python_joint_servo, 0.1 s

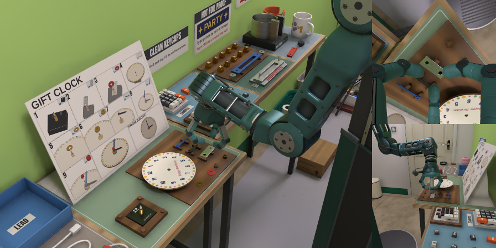R joints 69 10 89 -37 -83 -113, 154 -382 42, 0 0 -100, 73 68 0, 32, tips 0 -26 137, 21 12 137, -21 12 137. Torso joints 815. Base. Camera 674 491 852, -36 -72 -59, -89 45 0
arm.servo_j([1.212, 0.174, 1.562, -0.639, -1.457, -1.978])
arm.gripper.move(0.032)
arm.move_thumb(0.000, -0.026, 0.137)
arm.move_index(0.021, 0.012, 0.137)
arm.move_middle(-0.021, 0.012, 0.137)
torso.move(0.815)
base.move(0.000, 0.000, 0.000)

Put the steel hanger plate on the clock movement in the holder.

arm.servo_j([1.220, 0.193, 1.531, -0.647, -1.465, -1.947])
arm.gripper.move(0.023)
arm.move_index(0.016, 0.009, 0.134)
arm.move_middle(-0.016, 0.009, 0.134)
base.move(0.000, 0.000, 0.001)
